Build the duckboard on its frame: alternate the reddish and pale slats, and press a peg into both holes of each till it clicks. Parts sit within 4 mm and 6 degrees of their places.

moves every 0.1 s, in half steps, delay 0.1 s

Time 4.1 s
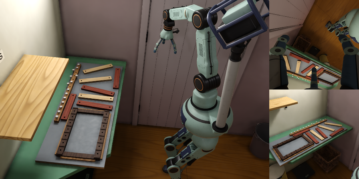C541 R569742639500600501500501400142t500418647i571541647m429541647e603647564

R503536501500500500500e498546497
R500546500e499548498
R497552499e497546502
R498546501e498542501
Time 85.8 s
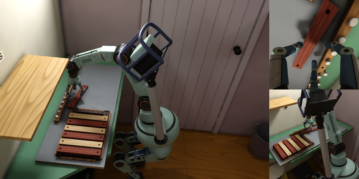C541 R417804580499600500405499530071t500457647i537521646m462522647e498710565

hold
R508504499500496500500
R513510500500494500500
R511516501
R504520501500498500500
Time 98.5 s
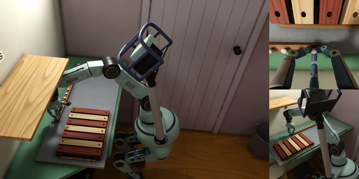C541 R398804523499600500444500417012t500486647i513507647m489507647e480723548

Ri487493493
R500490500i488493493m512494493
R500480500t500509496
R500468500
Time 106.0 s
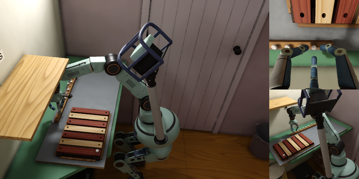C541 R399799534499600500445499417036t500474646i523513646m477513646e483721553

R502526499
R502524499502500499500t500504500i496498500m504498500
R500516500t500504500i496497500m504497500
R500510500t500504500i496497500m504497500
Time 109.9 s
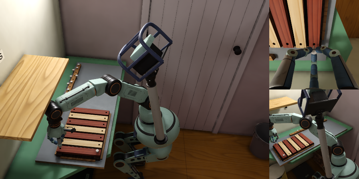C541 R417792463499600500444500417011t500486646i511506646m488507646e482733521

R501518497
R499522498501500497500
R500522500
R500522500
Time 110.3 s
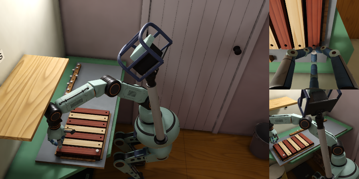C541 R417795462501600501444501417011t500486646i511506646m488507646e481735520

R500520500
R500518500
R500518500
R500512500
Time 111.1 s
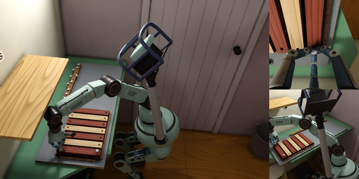C541 R417800463501600501444501417012t500486646i512507647m488507646e481735520

R500502500t500501500i499500500m501500500
R500500500t500498500i502501500m498501500
R500496500t500496500i503502500m497502500
R499486498t500489500i510506500m491505500
R499476503t500489500i510506500m490506500
R496474520t500493500i507504500m493504500
R491474541
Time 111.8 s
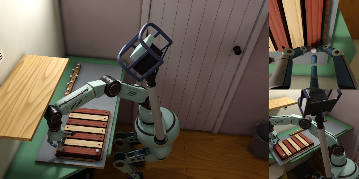C541 R417797463501600501444501417029t500477646i519511647m481511646e481734520

R485484568t500500501
R482496590
R479504602
R479506602501500502500
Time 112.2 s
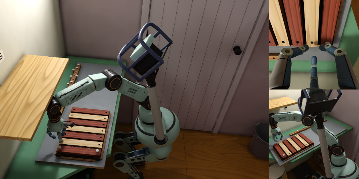C541 R414794477501600501444501417035t500474647i522513647m478513646e483728529

R479506600
R479506602
R477506602500500500500
R479506602
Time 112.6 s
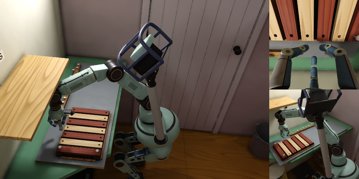C541 R409796499500600501444501417035t500474647i522513647m478513646e485722540

R479508600
R479508602501500502500
R479508602
R480506599
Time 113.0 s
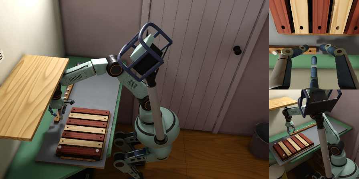C541 R405797522500600500445500417035t500474647i522513647m478513646e486719549

R482506586
R485506570
R491504547
R494502527
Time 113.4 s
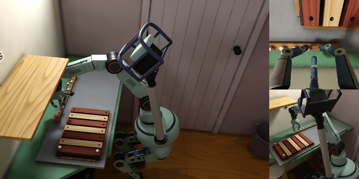C541 R401799541500600500445500417035t500474647i522513647m478513646e485719555

R496502514
hold
hold
hold
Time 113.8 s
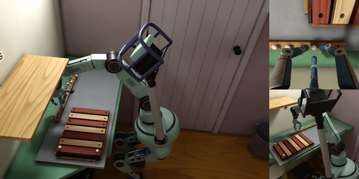C541 R400799545500600500444500417035t500474647i522513647m478513646e485719556

hold
R500512500498500501500t500506500i496498500m503498501
R502526499
R502524499t500506499i496497500m504498500
R500516500t500506500i496497500m505497500
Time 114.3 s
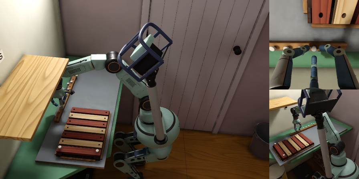C541 R400802545499600500444499417030t500479647i520512647m479512647e485719556

R500508500t500505500i496497500m505497500
Rt500505500i495498500m505497500
R500500500t500506500i495498500m505497500
Rt500505500i495498500m505497500
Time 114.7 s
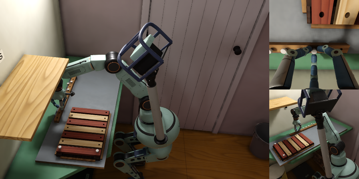C541 R400804545499600500445499417018t500485647i516509647m484509647e484719556

Rt500500499i495497500m505497500
Rt500504497i495497497m505497497
Rt500510495i489493493m511494493
Rt500515493i483491489m517491489
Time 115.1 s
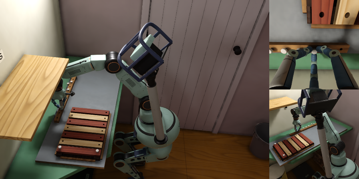C541 R400804545499600500445499417013t500486647i513507648m487507648e484719556

Rt500515493i483490489m518490489
R500490500
R500480500i483490489
R500468500t500513493
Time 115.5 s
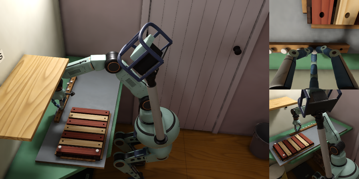C541 R400803545499600500444499417010t500488646i512507646m488507647e484719556

R503462495
R520472478
R540482457
R556484441
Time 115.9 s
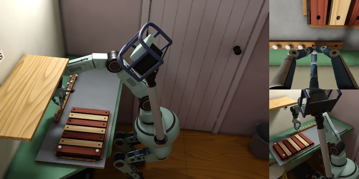C541 R402797543499600500444499417010t500489646i512507646m488507647e487717556

R564484434
R568484431
R565484430
R565484430
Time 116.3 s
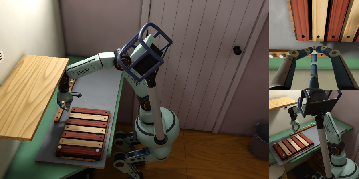C541 R415793529499600500444499417010t500489646i512507646m488507647e497711554

R567484429
R567484429
R567484429
R567484429
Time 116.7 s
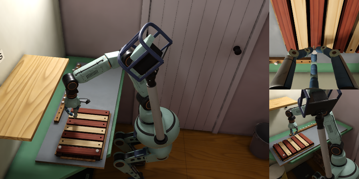C541 R430789513499600500444499417010t500489646i512507646m488507647e506707553

R567482429
R567484429499500498500
R568486431
R568492431
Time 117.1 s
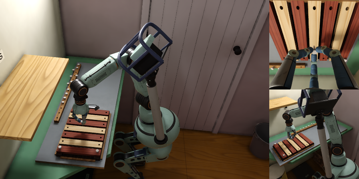C541 R445786498499600500444499417010t500489646i512507646m488507647e510705553

R567496429
R566504427
R566514432
R556522441
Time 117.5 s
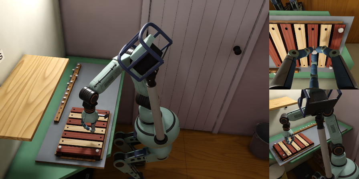C541 R460785482499600500444499417010t500489646i512507646m488507647e512705551

R544526454
R525524475i482491489m518491488
R509520491
R501512497
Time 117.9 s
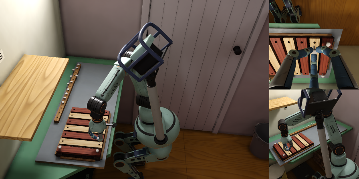C541 R470790472499600500444499417010t500489646i512507646m488507646e511706546

hold
hold
hold
R501510502497500499500
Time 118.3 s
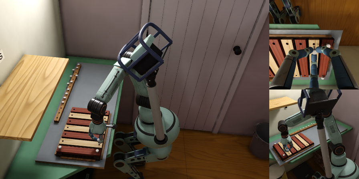C541 R470791472500600499444499417010t500489646i512507646m488507646e511706546

R503518503495500497500
R503522503497500497500
R500522500
R500524500
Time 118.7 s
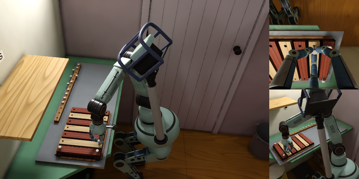C541 R470795472501600497444498417010t500489646i512507646m488507646e511706546

R500520500
R500518500
R500520500
hold
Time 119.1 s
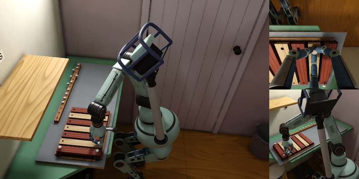C541 R470800472501600497445498417010t500489646i512507646m488507646e510707545

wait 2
Rt500509496i486493492m514494493
R500502500t500503499i495497498m505498498
R500498500t500499500i501500500m499500500
R500496500t500497500i503502500m497501500
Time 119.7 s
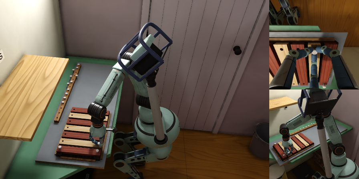C541 R470800472501600497444498417012t500488647i513508647m487507646e510707545

R500486500t500495500i504503500m496502500
R499476503t500487500i510506500m489507500
R488472515i508504500m492505500
R472472530t500492500
